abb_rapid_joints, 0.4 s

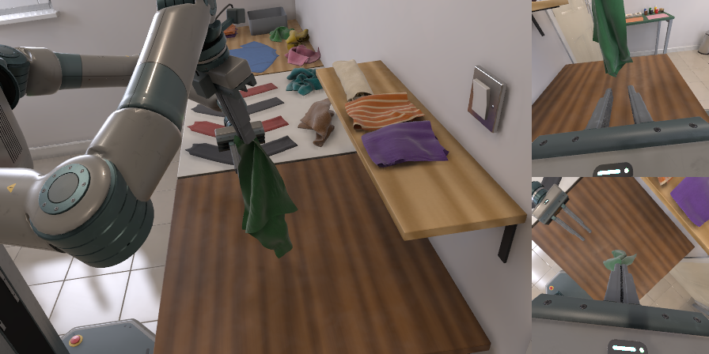R joints 93 30 -67 102 -92 100 34, 633 -93 1142, 22 17 -96, 61 -79 0, 2. L joints 60 49 -76 94 -49 42 -74, 623 97 910, 9 -91 -41, -100 -10 0, 33. Torso joints 709. Base. Camera 643 -810 1528, 2 83 -56, 99 -10 -11
T_ROB_R: MoveAbsJ [92.9,29.6,-67.0,101.8,-91.9,100.1,33.9], vmax, fine, tool0;
T_ROB_R: g_MoveTo 1.7;
T_ROB_L: MoveAbsJ [59.9,48.9,-76.2,94.4,-48.6,41.6,-73.5], vmax, fine, tool0;
T_ROB_L: g_MoveTo 32.9;
Set_torso [708.9];
Set_base [0.0,0.0,0.0];

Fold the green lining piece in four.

T_ROB_R: MoveAbsJ [94.8,29.0,-69.6,102.5,-92.7,100.2,45.8], vmax, fine, tool0;
T_ROB_R: g_MoveTo 0.0;
T_ROB_L: MoveAbsJ [61.1,49.5,-79.2,99.9,-52.8,32.5,-66.1], vmax, fine, tool0;
Set_base [0.1,0.0,0.0];
